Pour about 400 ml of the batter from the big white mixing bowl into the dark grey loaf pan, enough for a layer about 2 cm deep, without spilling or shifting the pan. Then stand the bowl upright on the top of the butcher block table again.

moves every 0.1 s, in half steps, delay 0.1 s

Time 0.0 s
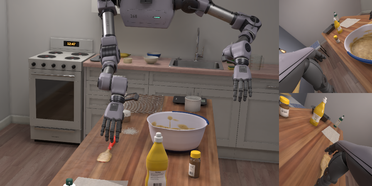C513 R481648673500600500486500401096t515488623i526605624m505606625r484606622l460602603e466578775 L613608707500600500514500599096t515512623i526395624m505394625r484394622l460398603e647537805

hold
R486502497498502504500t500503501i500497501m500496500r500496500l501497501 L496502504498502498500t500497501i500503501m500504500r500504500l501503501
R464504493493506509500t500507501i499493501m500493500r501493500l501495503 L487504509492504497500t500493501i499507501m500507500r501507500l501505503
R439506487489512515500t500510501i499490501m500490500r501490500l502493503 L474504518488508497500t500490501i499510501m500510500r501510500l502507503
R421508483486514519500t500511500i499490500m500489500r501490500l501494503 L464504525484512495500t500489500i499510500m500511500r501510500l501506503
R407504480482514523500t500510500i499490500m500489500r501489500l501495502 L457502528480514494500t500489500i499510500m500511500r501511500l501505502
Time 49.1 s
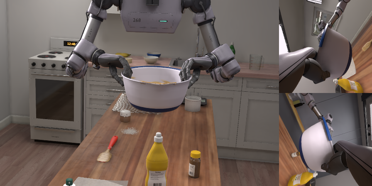C513 R487584647533572439592460503000t515541624i521553624m505555625r488560622l468565609e428589740 L548584649471572437592540503000t515461624i521449624m505448625r488443622l469440609e601588746

hold
hold
hold
hold
hold
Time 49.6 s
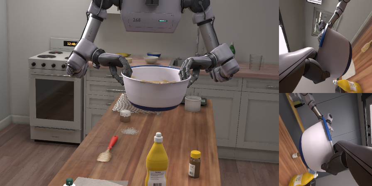C513 R487584648533572439592460503000t515541624i521553624m505555625r488560622l468565609e428589743 L548584651471572437592540503000t515461624i521449624m505448625r488443622l469440609e601588749

R500496500500500500500 L500496500500500500500
hold
hold
hold
Lt505472486r501508496l500502500
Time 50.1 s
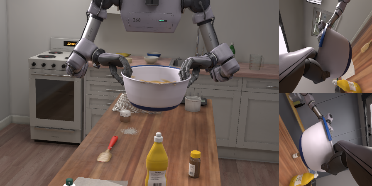C513 R487584649533572439592461503000t515541624i521553624m505555625r488560622l468565609e428589743 L548584651471572437592539503000t515461624i521449624m505448625r488444622l469440609e601588749

hold
hold
Li499509496l500503499
hold
hold
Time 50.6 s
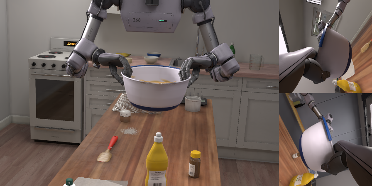C513 R487584649533572439592460503000t515541624i521553624m505555625r488560622l468565609e428589743 L548584651471572437592539503000t515461624i521449624m505448625r488444621l469441609e601588749

Rt505526488i499482491m500492496r499497499 Ll499501500
hold
hold
R499496514 L501496514
R497498536496500500500 L499498536
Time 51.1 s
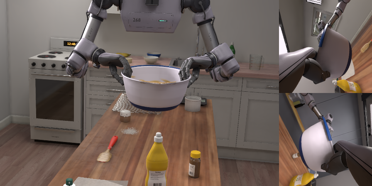C513 R487584649533572439592460503000t516541624i521553624m505555625r488560622l468565609e428589743 L548584651471572437592539503000t515461624i521449624m505448625r488444621l469440609e601588749

R496526544 L500524544496498502500
R497560536 L501560534
R498582522 L502582522l500502499
R497588514 L503588516
R497590510 L503590510
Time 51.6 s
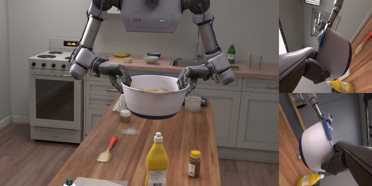C513 R487597657533571438592461504000t516541624i521553625m505555625r488560622l468565609e429589756 L548597660471571436592539503000t515461624i521449624m505448625r488444621l469440609e599589762

R495590508 L503590508
R495590506498500500500 L504590504l499501500
R496592504 L504590502
R496592504 L504590502
R496592502 L504592502
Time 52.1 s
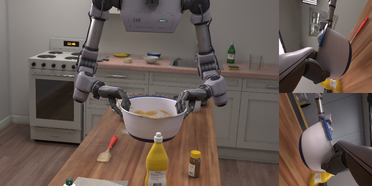C513 R487622659533571438592460504000t516542624i521554625m505555625r488560622l468565609e438591762 L548622662471571436592539503000t515461624i521448624m505447625r488443622l469440609e589591768

R496584500 L506584501
R496568500 L506568499498500500500
R494554499 L504552498
R494544499498500500500t503525488r499496499 L504542500
R494530499 L506530501
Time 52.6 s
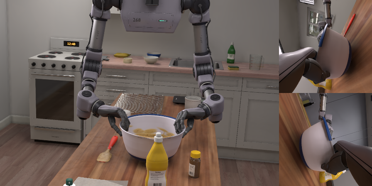C513 R486642660533571438592460504000t516542624i521554625m505556625r488560622l468565609e444593760 L548642662471571436592539502000t516461623i521448624m505447625r488443622l469440609e583593765

R496520500 L506520499t504473487m500514492l500502500
R494510499 L504510498
hold
hold
hold
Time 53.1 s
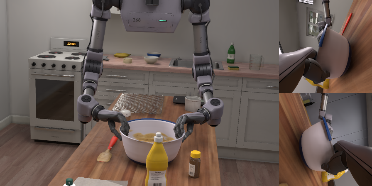C513 R486645660533571438592460504000t515542624i521554625m505556625r488560622l468565609e445593759 L548646662472571436592539502000t515461623i521448625m505447625r488443622l469440609e582593764

Ll500503499
hold
R500496500500500500500 L500496500500500500500
Rm500491495r500495498
R498496500
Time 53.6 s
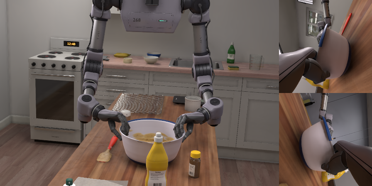C513 R487645660533571438592461504000t515542624i521554625m505556625r488560622l468565609e445593759 L548646662472571436593538502000t515461624i521448624m505448625r488444621l469441608e582593764

Ll499501500
R500496500500500500500 L500496500500500500500
hold
hold
hold
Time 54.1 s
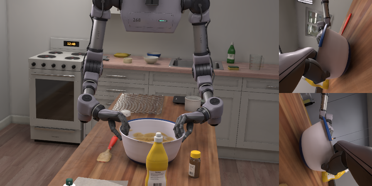C513 R487645660532572438592461503000t515542624i521553625m505555625r488560622l468565609e445593759 L548645662472572436593537502000t515461624i521448624m505448625r488444621l469441609e582593764

R500500498t503521491i499486493m500493496r499497499 L500500498t503478491i499508497m500511494r500506497l500501500
Rt501508497i500494498m500497499r500499500 Lt501491497i500503499m500504498r500502499
Rt500499500i500501500m500501500r500501500 Lt500501500i500499500m500499500r500499500l500499500
Rl500501500
Ri500501500m500501500r500501500l500502500 Li500499500m500499500r500499500l500498500
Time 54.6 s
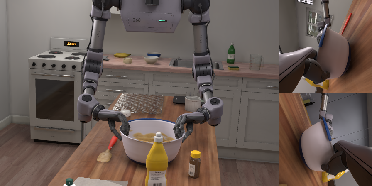C513 R487645660533571438592461504001t515540624i521555625m505556625r488561622l468565609e445593759 L548645662472572436593538502001t515463624i521447625m505446625r488443621l469440609e582593764

R500500500t500500499m500501500r500501500 Lt500500499i500499500m500499500r500499500
Rt500498500i500502500m500503500r500503500l499503500 Lt500502500i500497500m500497500r500497500l499497500
Rt500492500i501506500m500506500r499506500l499506500 Lt500506500i501493500m500492500r499494500l499494500
Rt500487500i501510500m500509500r499508500l498509500 L500500500t499510500i501489501m500489500r499491500l498491501
Rt500487500i501512500m500511500r499509500l498509500 Lt500512500i501488501m500488500r499491500l498489501
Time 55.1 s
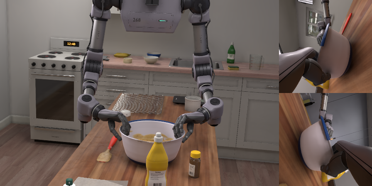C513 R487645660533571438592461504010t515535624i522559625m505561625r488565622l467570609e445593759 L548645662472571436593538502011t516467624i521442625m505441625r488438621l468435609e582593764

Rt500490500i501511500m500509500r499508500l498510500 Lt500510500i501489500m500490500r499490500l498489500
Ri501506500m500505500l499505500 Lt500505501i501493500r499494500l499494500
Rr500501499 Lr500498500
Rr500499499l500499500 Ll500501500
R498498500r500497500l500498500 L500498500l500502500
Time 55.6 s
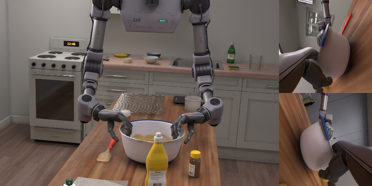C513 R487645660533571438592461504033t515523624i523571625m505571625r487574622l465580609e445593759 L548646662472571436593538502034t515478625i523429625m505429625r487428621l466424610e582593764

R494486497498500498500l501498500 L506486499500498504500l501503500
R488468497l501497500 L512468497
R484444497 L516444497l500502500
R484426497l501497500 L516424497
R484420499 L516418499l500501500
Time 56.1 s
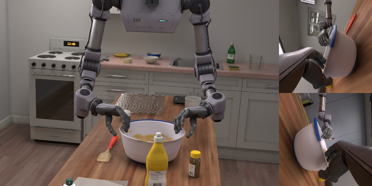C513 R484636659533571437592460504033t515523624i523571625m505571625r487571622l466577609e442593761 L550637662471571436592539503034t515478625i523429625m505429625r487429621l466427609e585592766

R486422499l501497500 L514422499
R488434499l501497500 L512434499
R490452497 L510452499
R494476499 L504476500
R498492500 L500492500
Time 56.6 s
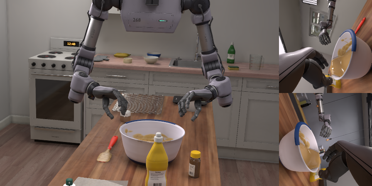C513 R481619659533571438592460504033t515522624i523571625m505571625r487571622l467573609e432590763 L554619662471571436592539503034t515478625i523429625m505429625r487429621l467428609e595589768

hold
hold
hold
hold
R502500500
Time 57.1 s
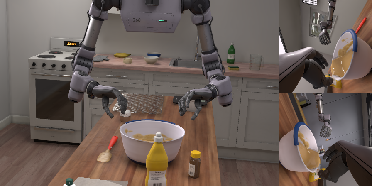C513 R481619659533570437592460504033t515522624i523571625m505571625r487571622l467572609e432590763 L554619662471571436592539503034t515478625i523429625m505429625r487429621l467428609e595589768

hold
hold
hold
hold
hold
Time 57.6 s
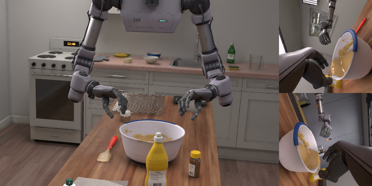C513 R481619659533570437592460504033t515522624i523571625m505571625r487571622l467572609e432590763 L554619662471571435592540503034t515478625i523429625m505429625r487429621l467428609e595589768

hold
hold
hold
hold
hold
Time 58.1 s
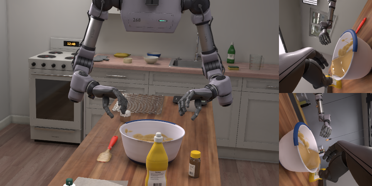C513 R481619659533570437592460504033t515522624i523571625m505571625r487571622l467572609e432590763 L553619662471571435592540503034t515478625i523429625m505429625r487429621l467428609e595589768

hold
hold
hold
hold
hold
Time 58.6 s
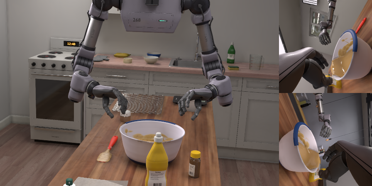C513 R481619659533570437592460504033t515522624i523571625m505571625r487571622l467572609e432590763 L554619662471571435592540503034t515478625i523429625m505429625r487429621l467428609e595589768

done
